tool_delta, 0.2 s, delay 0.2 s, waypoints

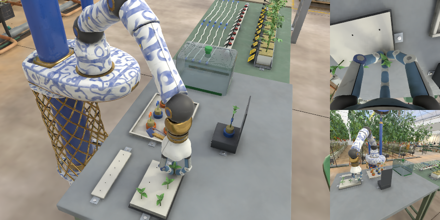R 47 679 513, 0 100 0, 88 0 48, 9, tips 0 -12 146, 11 7 146, -11 6 146. Base. Camera 719, 2 65 76, 100 -3 0

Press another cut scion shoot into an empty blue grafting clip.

R500500503500500500491t500506500i495497500m506497500 B499499500
